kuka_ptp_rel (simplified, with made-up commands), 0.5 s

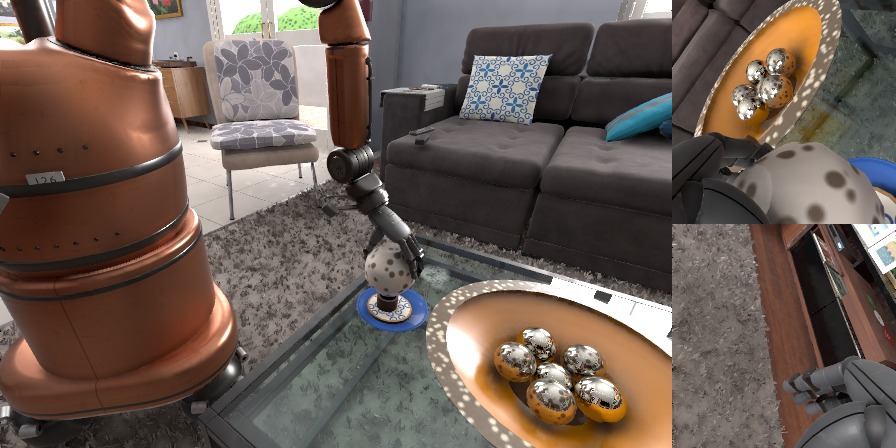R joints 18 90 32 110 29 -71 -60, 429 17 585, 0 0 -100, 100 0 0, 81, tips 13 -10 103, 18 89 104, 3 90 105, -11 90 102. L joints 73 72 -9 86 -35 -37 7, 197 599 478, 0 0 -100, -71 -71 0, 81, tips 13 14 101, 18 -93 102, 3 -92 104, -10 -89 102. Torso joints 7. Camera 729 413 849, -88 13 -45, 15 99 -1

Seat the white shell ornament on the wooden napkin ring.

L: PTP_REL {A1 0.50, A2 3.02, A3 0.21, A4 -3.63, A5 -0.37, A6 0.51, A7 0.44}
L: GRIP(79.4)
L: SET_middle({middle_x 0.7, middle_y 1.4, middle_z 1.0})
L: SET_ring({ring_x 0.7, ring_y 1.2, ring_z 0.0})
